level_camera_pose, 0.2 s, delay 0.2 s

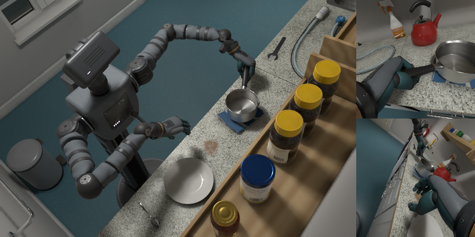R -155 1097 687, 13 99 10, 78 -17 60, 36, tips 15 21 124, 21 72 125, 4 72 125, -12 73 121, -28 75 109. L 155 1139 973, -5 91 -41, -95 8 29, 0, tips 16 -47 122, 22 -53 125, 4 -43 122, -13 -47 122, -27 -48 108. Camera 2136, -11 82 56, 99 14 0
R461774422513599510578483560036t500500500i500500500m500500500r500500500l500500500 L539785493495591459405508529000t500500500i500500500m500500500r500500500l500500500

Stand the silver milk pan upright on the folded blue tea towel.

Rt500499500i500501500r500499500 L537788492494590457405508529000t506478489i497525487m501503498
